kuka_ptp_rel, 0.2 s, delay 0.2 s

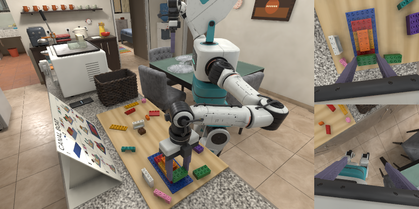R joints 150 36 -99 110 -36 99 -106, 275 -131 333, 0 0 -100, 0 -100 0, 128. L joints 104 111 -96 100 86 -99 -65, 248 613 62, 0 0 -100, -81 -58 0, 62. Torso joints 397. Base. Camera 275 1017 601, 9 -85 -52, -100 -8 -3

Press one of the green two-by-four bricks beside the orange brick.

R: PTP_REL {A1 -0.02, A2 -0.07, A3 -0.01, A4 -0.06, A5 0.00, A6 0.00, A7 0.00}
L: PTP_REL {A1 -0.18, A2 0.04, A3 -0.47, A4 -0.04, A5 -0.05, A6 0.64, A7 -0.04}
L: GRIP(52.6)
